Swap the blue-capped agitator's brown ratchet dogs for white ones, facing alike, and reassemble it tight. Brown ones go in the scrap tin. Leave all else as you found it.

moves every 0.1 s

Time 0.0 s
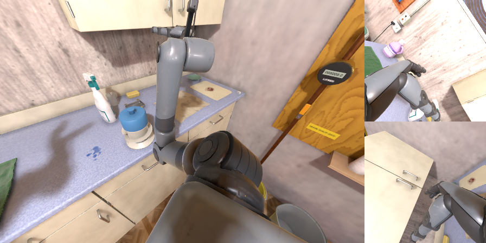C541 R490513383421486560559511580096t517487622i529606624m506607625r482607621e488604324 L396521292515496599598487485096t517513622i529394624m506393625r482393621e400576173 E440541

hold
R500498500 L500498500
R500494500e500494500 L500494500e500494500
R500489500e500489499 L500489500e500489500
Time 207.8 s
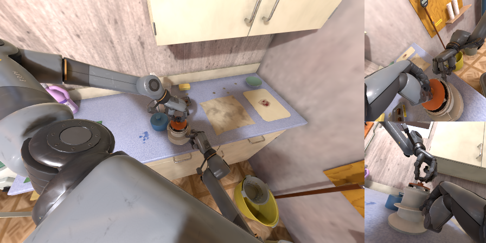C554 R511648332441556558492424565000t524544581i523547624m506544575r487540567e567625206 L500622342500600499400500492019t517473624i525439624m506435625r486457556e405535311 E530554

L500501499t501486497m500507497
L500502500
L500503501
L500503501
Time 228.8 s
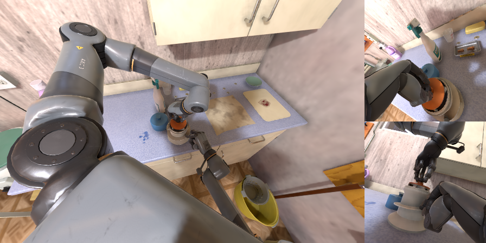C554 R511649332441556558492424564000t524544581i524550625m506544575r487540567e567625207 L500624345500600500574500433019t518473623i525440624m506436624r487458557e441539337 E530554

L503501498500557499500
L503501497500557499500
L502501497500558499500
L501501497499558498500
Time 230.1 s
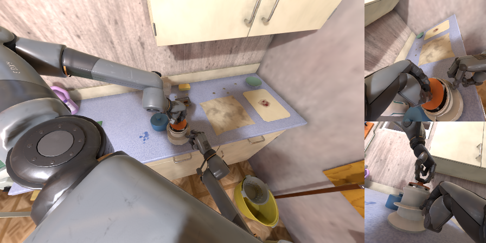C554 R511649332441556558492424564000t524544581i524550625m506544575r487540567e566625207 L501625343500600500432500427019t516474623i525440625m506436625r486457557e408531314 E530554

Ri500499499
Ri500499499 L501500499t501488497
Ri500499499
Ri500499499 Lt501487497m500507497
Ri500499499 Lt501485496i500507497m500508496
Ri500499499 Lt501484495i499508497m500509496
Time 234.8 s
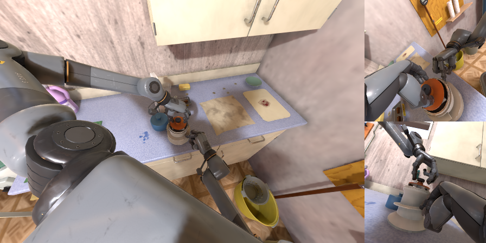C554 R511649332441555559492424564000t524544581i524550625m506544575r487540567e566625207 L500624342500600500400500491042t517483623i526424625m506424625r487460567e405536312 E530554

L498501502500500499500
Lm500505500
L500500501500503500500t500496500i500505500m500505500
L500500501500518500500m500505500
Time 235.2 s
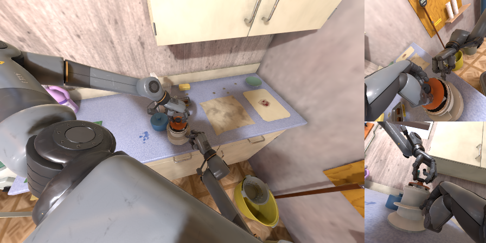C554 R511649332441555559492424564000t524544581i524550625m506544575r487540567e566625207 L500624342500600500400500496030t517477623i526430625m506430625r487460567e405536312 E530554

L499501501500533500500t500496500i500505500m500505500
L498502501500542500500t500496500i500505500m500505500e514512519
L499501502500548500500t500496500i500505500m500505500
L499501502500550500500t500501500i500505500m500501500
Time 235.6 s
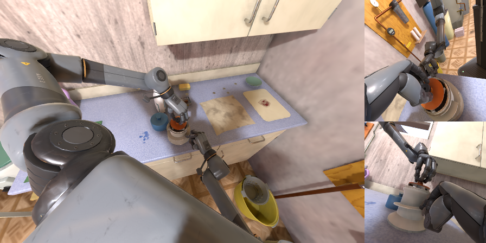C554 R511649332441555559492424564000t524544581i524550625m506544575r487540567e567625207 L499624342501600500418500558023t517475624i525436625m506435625r487460567e410541320 E530554

L499501502499550500500i500505500
L499501503499550500500i500505500m500499499
L499501503500550500500t500493499i500502499m500504499
L500501503501545501500t501482496i500506498m500508497r500500497e532507520
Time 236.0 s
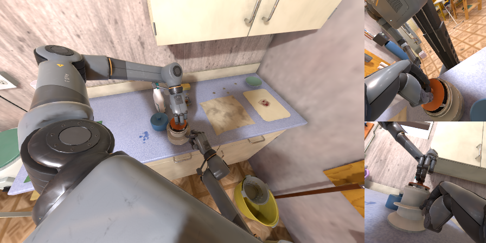C554 R511649332441555559492424564000t524544581i524550625m506544575r487540567e566625207 L498624343501600499479501598022t518475624i525439625m506436624r487460567e422549330 E530554

L501501503500535501500t502473492i499510496m500513496
L501501502500529501500t502473491i499512496m500512495r500500497
L500501502501527501500t501473491i499513496m500513495r500500497
L500501501501527500500t501474491r500500497
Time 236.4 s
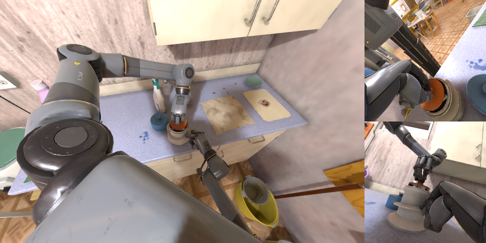C554 R511649332441555559492424564000t524544581i524550625m506544575r487540567e567625207 L498624343500600499523500597018t518473623i525440625m506437624r487460563e432550335 E530554

L501501501500527500500r500500497
L501501502500527501500r500500497
L502501502500527501500
L502501501501527500500r500499497
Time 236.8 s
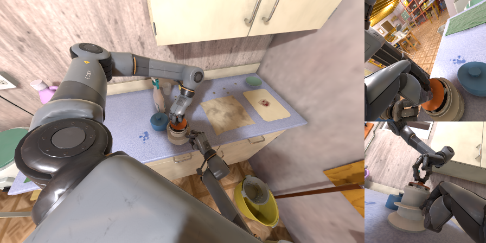C554 R511649332441555559492424564000t524544581i524550625m506544575r487540567e567625207 L498624344500600499559501581018t518473623i525440625m506437625r487460559e439550338 E530554

L501501501501527500500
L501501501500527500500
L502501501500527500500r500499499e512492503
L502501501501527500500
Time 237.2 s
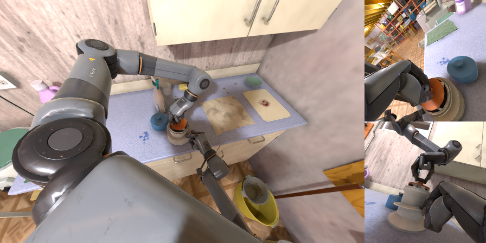C554 R511649332441555559492424564000t524544581i524550625m506544575r487540567e567625207 L499624344499600499586501551018t518473623i525440625m506437625r487458557e443549339 E530554

L501501501501527499500
L501501500500527499500
L502501501500527500500
L502501501501527500500
